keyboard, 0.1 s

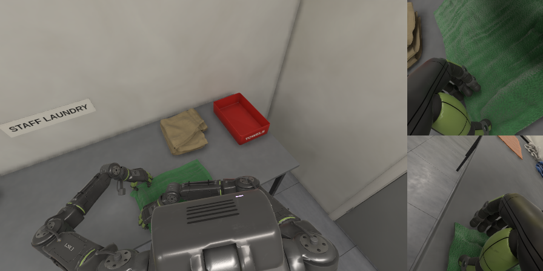R -267 944 274, -13 99 -6, -91 -14 -39, 44, tips 15 17 124, 21 76 125, 4 76 125, -13 76 122, -28 79 109. L -351 942 454, -12 99 -5, -88 -13 -46, 44, tips 15 -17 124, 21 -76 125, 4 -77 125, -13 -76 122, -27 -78 109. Base. Camera 973, -3 77 64, 100 4 0

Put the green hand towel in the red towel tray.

R> r3 x1 L> d1 r3 x1
